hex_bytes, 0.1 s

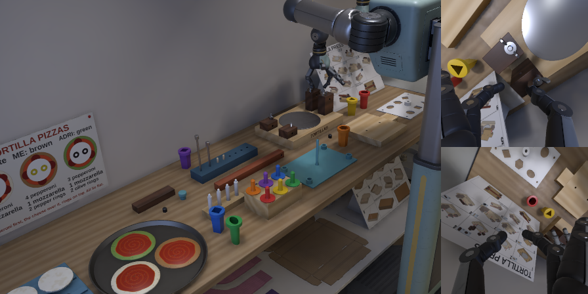R 606 626 2172, 0 100 0, -15 0 -99, 25, tips 0 -22 144, 23 101 131, 0 21 146, -23 98 133. L 388 792 2021, 1 100 1, -100 1 6, 36, tips 0 29 146, 23 -103 129, 0 -25 147, -23 -103 129. Base. Camera 949, -4 47 88, 100 8 0

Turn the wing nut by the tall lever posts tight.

800800800800800800CB38008008008008008008008008008008008008307E67FD800800800D7A8007ED7FD800800800800800800800800800800800800
